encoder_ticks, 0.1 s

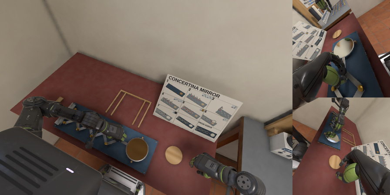R joints 58 106 -65 122 127 -60 -64, 289 -355 161, 0 0 -100, 33 94 0, 10, tips 15 29 125, 15 64 125, 7 43 74, -10 40 66, -21 39 59. L joints 50 50 -77 139 51 -60 14, 279 59 51, 0 1 -100, -32 95 0, 28, tips 16 -25 124, 24 -69 125, 6 -68 125, -10 -41 66, -21 -39 60. Torso joints 453. Base. Camera 123 -141 838, 52 18 -84, 41 -91 6
2706,3250,1308,3439,3495,1363,1319,10,15,29,125,15,64,125,7,43,74,-10,40,66,-21,39,59,2622,2622,1172,3628,2631,1363,2212,28,16,-25,124,24,-69,125,6,-68,125,-10,-41,66,-21,-39,60,453,0,0,2048

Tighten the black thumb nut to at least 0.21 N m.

2706,3250,1308,3439,3495,1363,1319,10,15,29,124,15,65,125,7,44,74,-10,40,66,-21,39,59,2622,2622,1172,3628,2631,1363,2212,9,15,-30,124,24,-63,125,6,-62,125,-10,-40,66,-21,-39,59,453,0,0,2048
